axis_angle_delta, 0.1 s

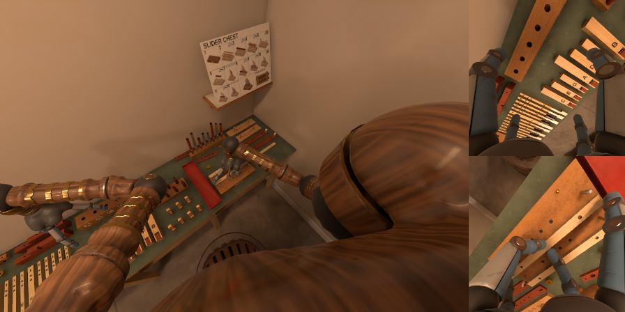R 539 -219 825, 1 0 -100, 98 21 0, 9, tips 0 -15 178, 134 0 167, 0 14 177, -134 0 167. L 536 541 980, 0 0 -100, 0 -100 0, 195, tips 0 110 179, 110 0 179, 0 -110 179, -110 0 179. Base. Head -25 56. Camera 101 -30 1716, 50 -24 -83, -42 -91 0

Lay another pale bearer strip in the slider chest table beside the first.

right position: 0.0 0.0 0.0; gripper: 1.9; thumb: 0.0 -0.4 0.1; index: 1.2 0.0 -1.0; middle: 0.0 0.6 0.2; ring: -1.2 0.0 -1.0
left position: 0.0 0.0 0.0
base: 0.0 0.0 0.0
head: 0.1 0.0
